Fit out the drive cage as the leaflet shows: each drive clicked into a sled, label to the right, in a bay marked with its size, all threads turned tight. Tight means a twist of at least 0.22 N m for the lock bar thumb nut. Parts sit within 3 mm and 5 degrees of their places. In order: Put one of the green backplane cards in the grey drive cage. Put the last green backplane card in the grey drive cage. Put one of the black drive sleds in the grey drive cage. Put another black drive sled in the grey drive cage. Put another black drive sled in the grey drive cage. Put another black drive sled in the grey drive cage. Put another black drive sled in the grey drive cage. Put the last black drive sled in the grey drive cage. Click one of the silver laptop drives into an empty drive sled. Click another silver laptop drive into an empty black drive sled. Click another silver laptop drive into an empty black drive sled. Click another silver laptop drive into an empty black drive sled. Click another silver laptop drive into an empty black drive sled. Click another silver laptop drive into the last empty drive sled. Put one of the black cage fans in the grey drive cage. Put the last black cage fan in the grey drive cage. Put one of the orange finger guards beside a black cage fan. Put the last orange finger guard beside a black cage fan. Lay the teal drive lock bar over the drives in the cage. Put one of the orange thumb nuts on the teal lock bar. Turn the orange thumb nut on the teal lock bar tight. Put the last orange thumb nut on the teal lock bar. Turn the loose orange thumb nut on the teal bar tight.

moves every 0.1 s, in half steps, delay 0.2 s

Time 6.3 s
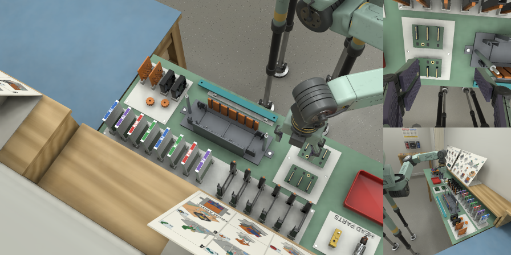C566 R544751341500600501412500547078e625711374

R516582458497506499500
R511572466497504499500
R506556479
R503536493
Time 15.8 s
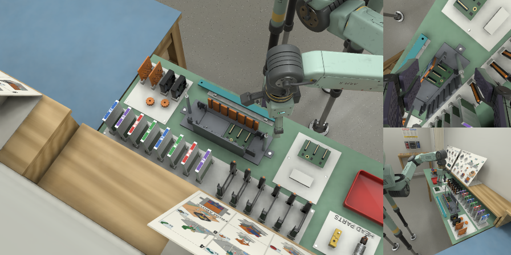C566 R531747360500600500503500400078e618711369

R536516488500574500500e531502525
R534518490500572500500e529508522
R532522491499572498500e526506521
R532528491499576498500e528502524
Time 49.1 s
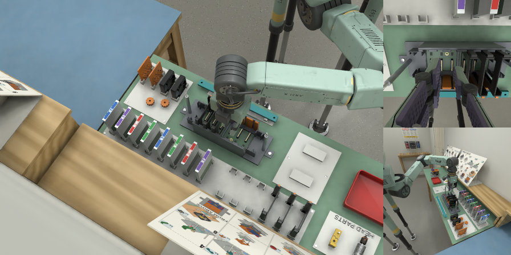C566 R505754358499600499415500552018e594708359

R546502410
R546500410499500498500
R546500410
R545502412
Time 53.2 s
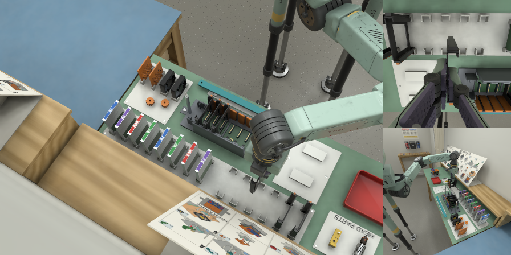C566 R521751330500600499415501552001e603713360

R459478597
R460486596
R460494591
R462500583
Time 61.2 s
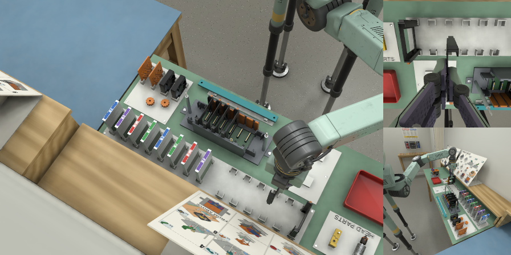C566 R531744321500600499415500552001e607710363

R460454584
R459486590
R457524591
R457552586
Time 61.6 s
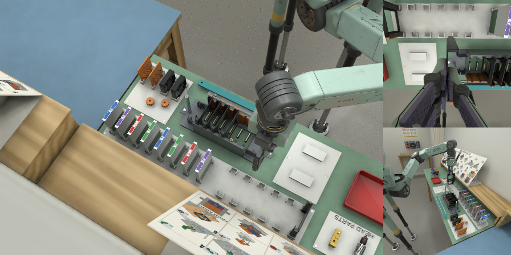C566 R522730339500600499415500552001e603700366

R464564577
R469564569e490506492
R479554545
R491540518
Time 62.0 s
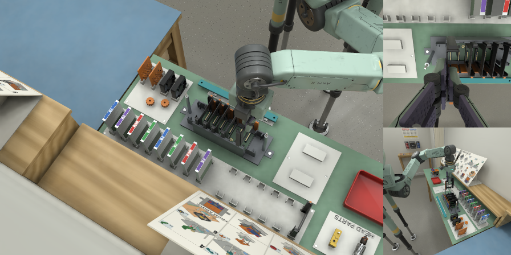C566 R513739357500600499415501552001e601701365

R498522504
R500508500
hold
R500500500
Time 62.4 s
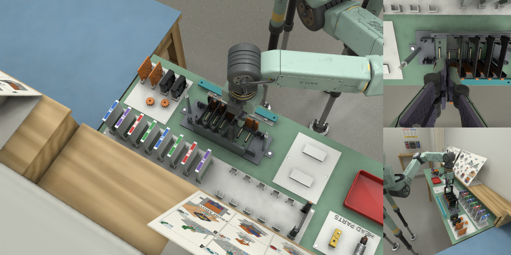C566 R510748363500600500415500552001e600702363

R500502500
R500506500
R501514502499500498500
R501520502
R500526500
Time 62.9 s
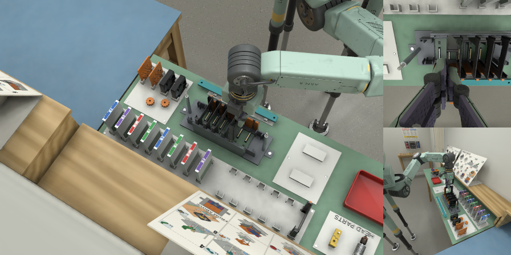C566 R510748363500600500415500552001e600702363

R500538500
R500548500
R500546500
R500538500
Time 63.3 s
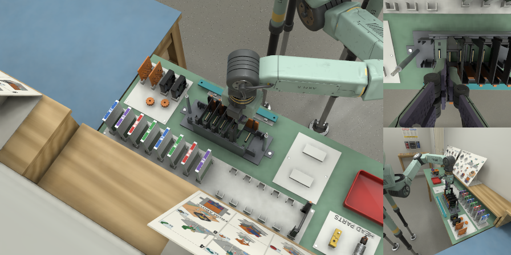C566 R511755363500600500415501552001e600705362

R500528500
R500520500
R500510500
hold
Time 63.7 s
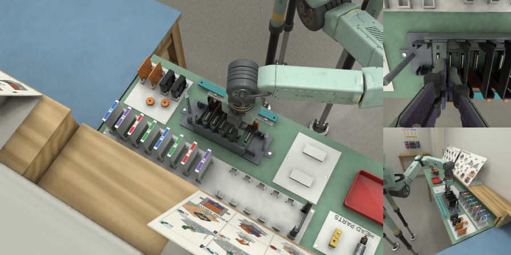C566 R511763363500600500415501552001e600709361

R500504500
hold
R500504500500500500510
R500504500500500500508
hold
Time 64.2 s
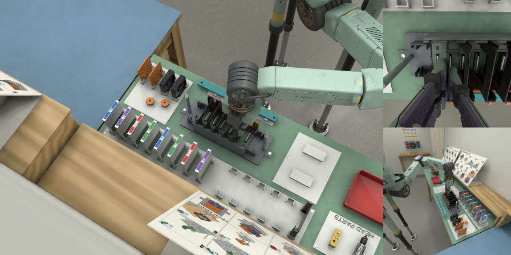C566 R511764363500600500415500552001e601709361

hold
hold
hold
R500484500
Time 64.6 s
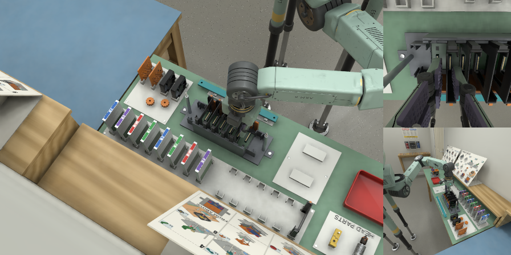C566 R511765363500600500415500552014e601709361

R502466499
R504448492
R511438481500500500504
R525440455e517482515
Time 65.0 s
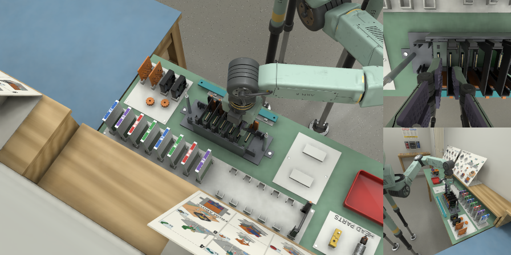C566 R511760363500600499415500552014e601708361

R539452428e527492516
R549476415e530508509
R553496410e529520504
R554508404e527522504
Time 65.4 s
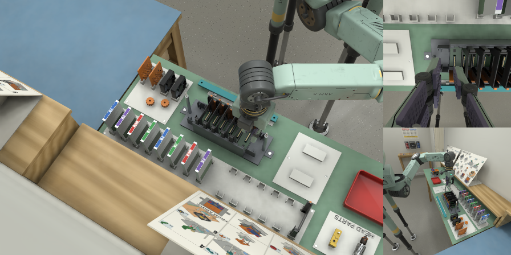C566 R517748351500600500415500552018e604705364

R552516405e520522501
R553518407
R554518404
R554516404
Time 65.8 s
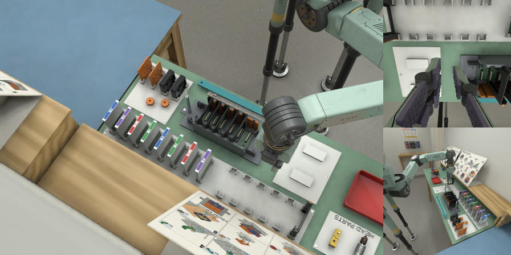C566 R529750331500600500415500552018e610709365

R552516405
R548518413
R544522422
R528526448
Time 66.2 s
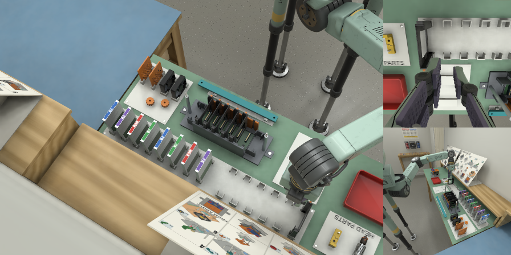C566 R541753311500600501415500552018e611714364

R512528475
R502520492
hold
R500500500500500500500
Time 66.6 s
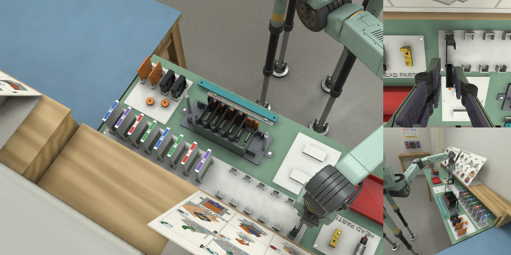C566 R547758301500600500415500552018e610717362

R500500500
R499502498
R498514501
R500528500
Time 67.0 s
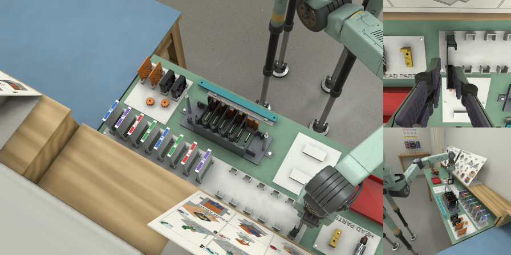C566 R547759301500600500415500552018e610718362

R500536500
R500534500
R500518500
hold
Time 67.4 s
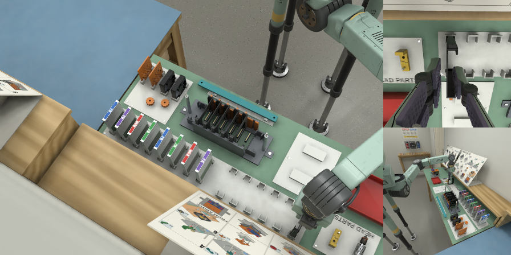C566 R547765301500600500415500552018e611720362

hold
R500500500500500500482
hold
hold
hold
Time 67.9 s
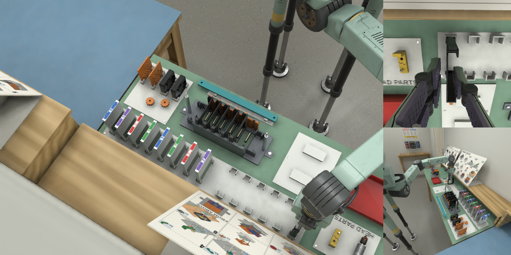C566 R547766301500600500415500552017e612722362

hold
hold
hold
hold
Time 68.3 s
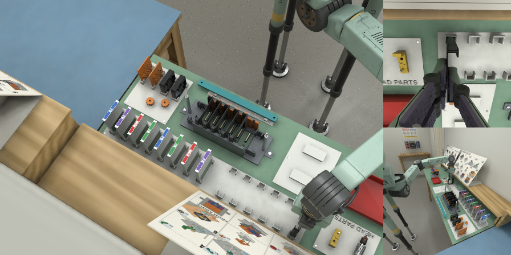C566 R547766301500600500415500552001e612722362

hold
hold
R500486500
R499470503
R496454508
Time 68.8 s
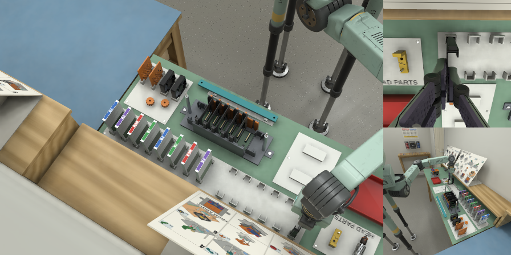C566 R547766301500600500415500552001e612722362

R489446519
R477444544
R466442568
R459442580
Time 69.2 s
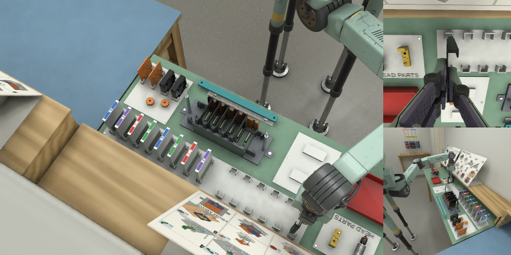C566 R546757303500600500415500552001e611717363

R458442581
R459444580
R458442581
R458442581
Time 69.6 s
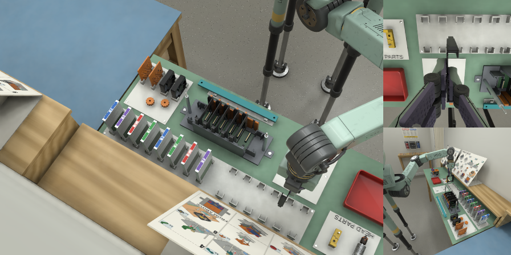C566 R537745319500600499415501552001e611710365

R457446584e482456512
R457458586
R453476589
R458514578
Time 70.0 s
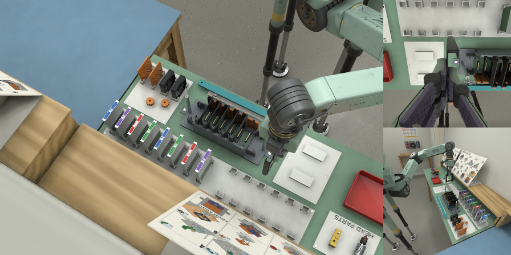C566 R528733336500600499415501552001e608701368

R466550564
R472568552
R479572540e501518490
R488560525e503516493
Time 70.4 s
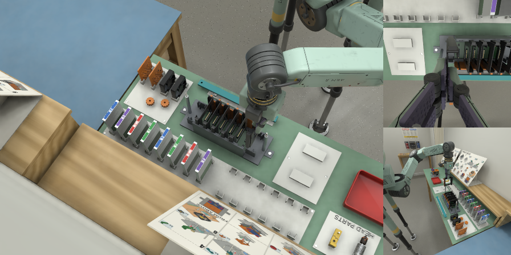C566 R519734353501600499415501552001e605698368

R495540511e504514495
R499522503
R500508500
hold
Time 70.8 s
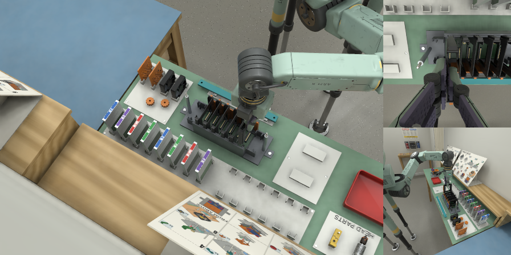C566 R516747360500600500415500552001e605702366

hold
R500506500
R500514500
R501520502
R500526500
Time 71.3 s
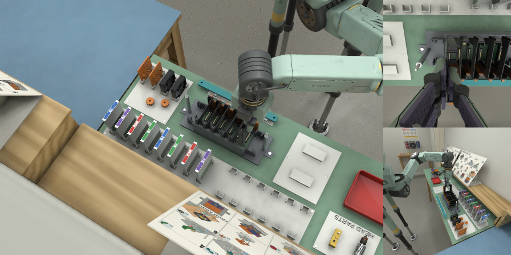C566 R516749360500600500415500552001e605702366

R500538500
R500548500
R500546500
R500538500
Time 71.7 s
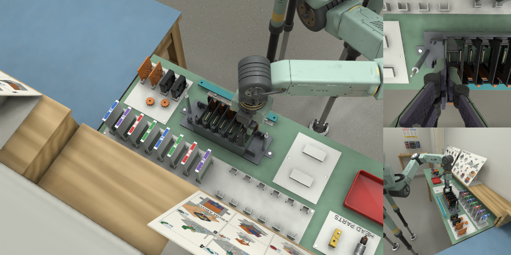C566 R516755360500600500415500552001e605705365

R500530500
R500520500
R500510500
hold
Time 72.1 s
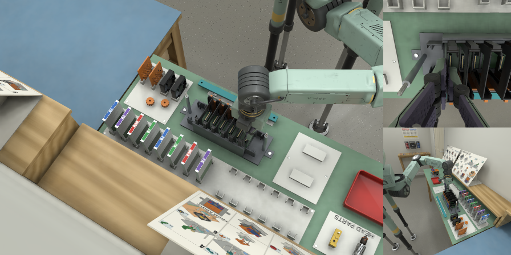C566 R516764360500600500415500552001e606709363

hold
R500504500500500500510
R500504500500500500508
hold
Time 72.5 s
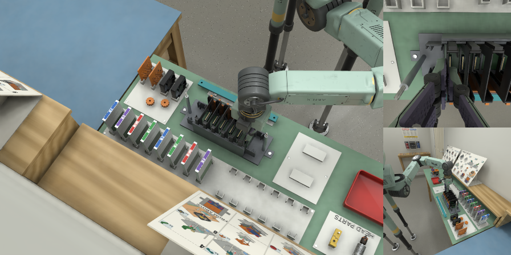C566 R516764360500600500415500552001e606709363

hold
hold
hold
R500484500
R500466500
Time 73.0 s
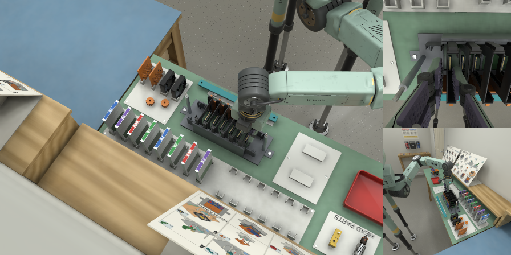C566 R516765360500600500415500552014e606710363

R496450501
R484444498e482468505
R455456497
R425476495500500500510e422490477
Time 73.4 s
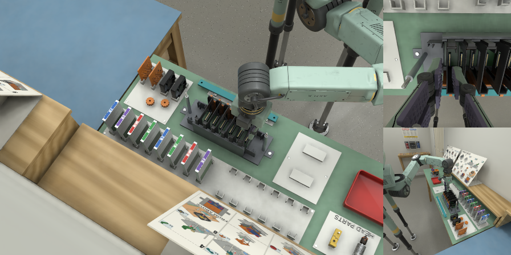C566 R516758360500600500415500552014e605707364

R403490495e401502470
R393496494
R393500494
R391500495
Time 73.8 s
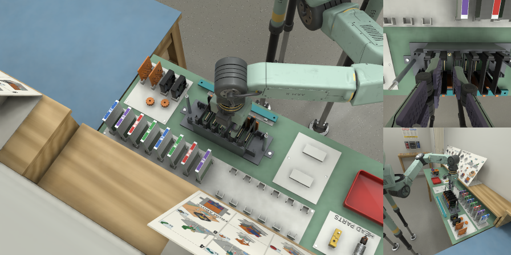C566 R501752359500600501415500552020e590704360

R393500494
R390500494
R395502493
R410506495
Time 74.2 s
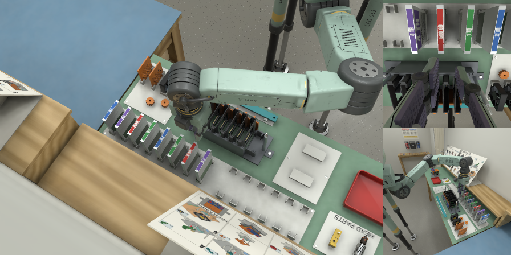C566 R478751357501600501415500552024e566703357

R439516495
R472526497
R491518497
R497506499
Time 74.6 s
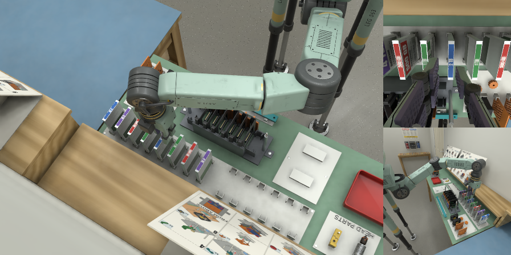C566 R458753356501600501415500552024e547706359

hold
hold
R500512500
R500524500
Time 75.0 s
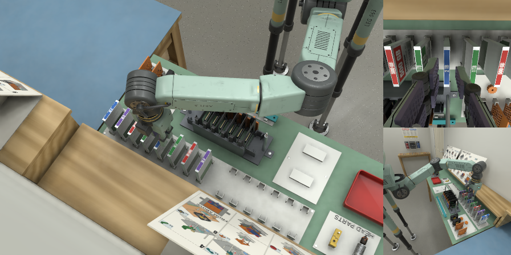C566 R457755356500600500415500552024e547707359

R500530500
R500524500
R500514500
R500504500
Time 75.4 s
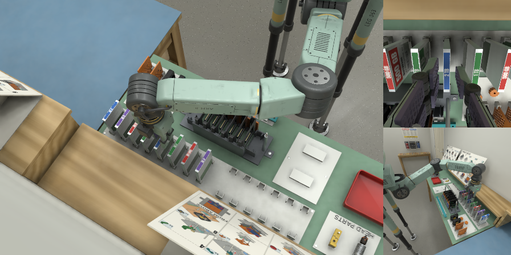C566 R457759356500600500415500552024e547709358

hold
R500500500500502500476
hold
R500500500500500500500
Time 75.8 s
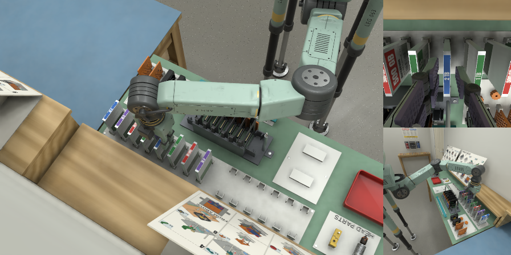C566 R457761356500600500415500552024e547710358

hold
hold
hold
hold
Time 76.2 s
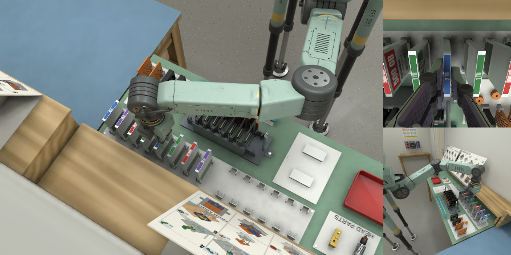C566 R457761356500600500415500553009e547710358

hold
hold
hold
R500486500
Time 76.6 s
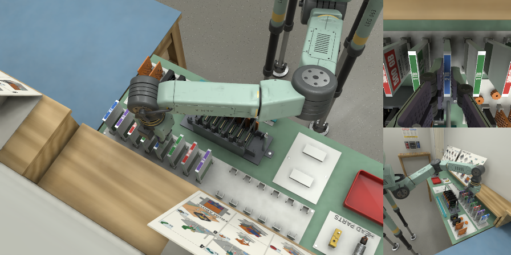C566 R457761356500600500415500553009e547710358

R500470500
R503450501
R507436500
R517418501
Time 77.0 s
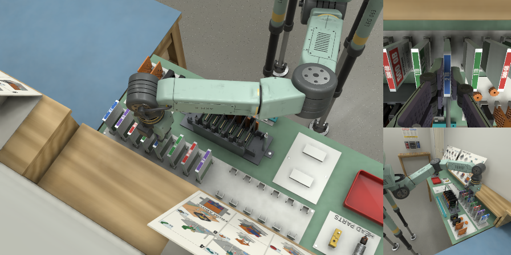C566 R457757356500600500415500553009e547708359

R528406503
R544406504e533450517
R560420503
R580454505
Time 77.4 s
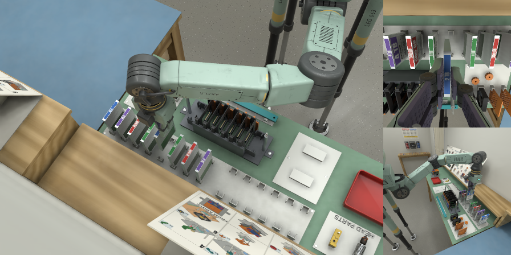C566 R462738356500600500415500553009e549701361

R597484505
R607498506
R608504507
R605506510
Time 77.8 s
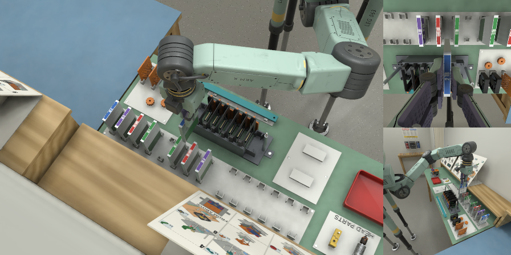C566 R481730358499600499415500553009e565694362

R605506507
R600506506e592510516
R588510506
R558520505
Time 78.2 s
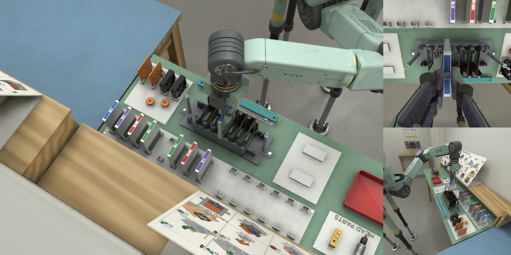C566 R504731360499600499415500553009e588696363

R528526503
R510520501
hold
hold
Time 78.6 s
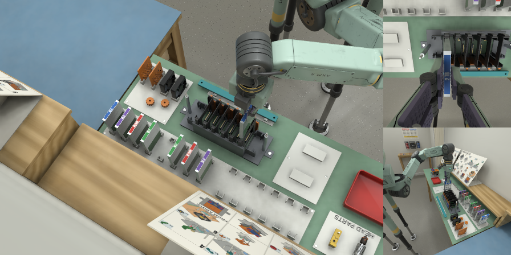C566 R515735361500600500415500553009e601699365

hold
R500508500
R501516502
R500522500
R500528500
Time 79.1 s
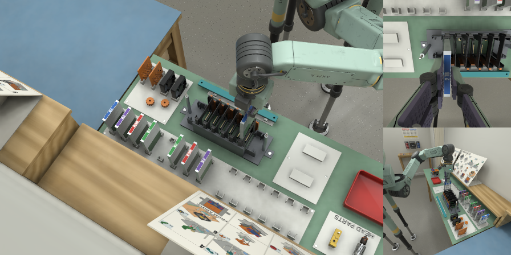C566 R515736361500600500415500553009e601700365

R500540500
R500550500
R500554500
R500554500e508520494
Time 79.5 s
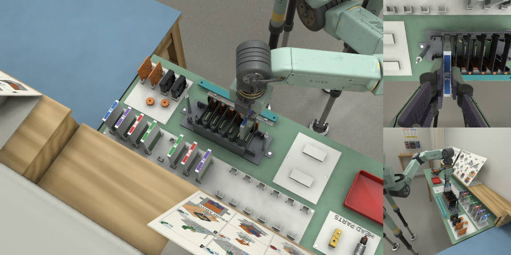C566 R515743361500600500415500553009e602703364

R500548500e508514497
R502540499
R501532502
R500522500
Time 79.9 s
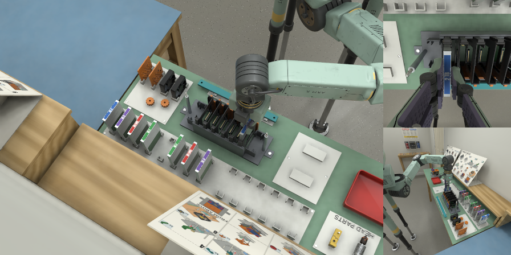C566 R515754360500600500415500553009e604708363

R500520500
R500526500
R500528500
R500526500
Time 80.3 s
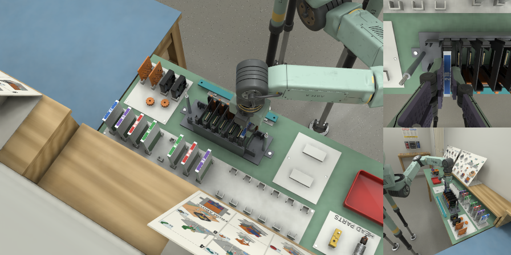C566 R515758361500600500415500553009e604710362

R500514500
R500502500
R500490500
R500480500
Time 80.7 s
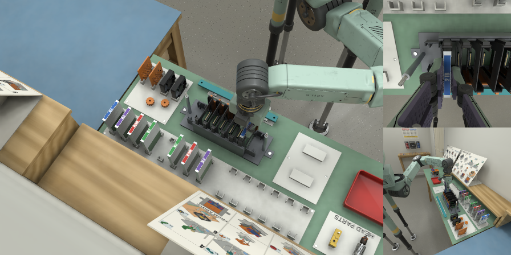C566 R515759361500600499415500553009e604710362

R501482502
hold
hold
hold
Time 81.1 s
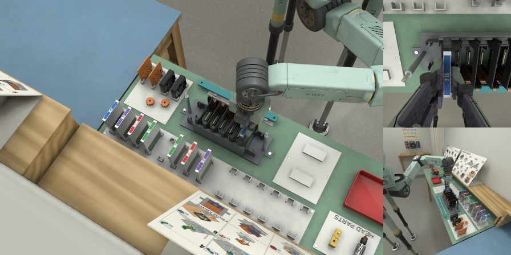C566 R515756361500600500415500553009e604709362

R500504500
R500510500
R500512500
R500512500502500499510
